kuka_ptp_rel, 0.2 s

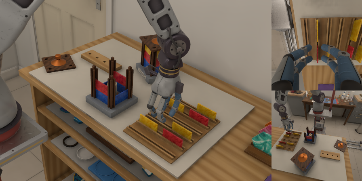R joints 32 36 113 1 31 -33, 636 -268 978, -1 1 -100, 100 1 -1, 24, tips 19 -20 146, 18 20 147, -18 20 147, -18 -21 146. Torso joints 534. Camera -44 -733 1624, 62 54 -57, 68 -73 5

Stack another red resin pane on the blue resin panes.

PTP_REL {A1 2.64, A2 4.05, A3 -3.66, A4 -0.03, A5 -0.38, A6 -2.62}
GRIP(24.4)
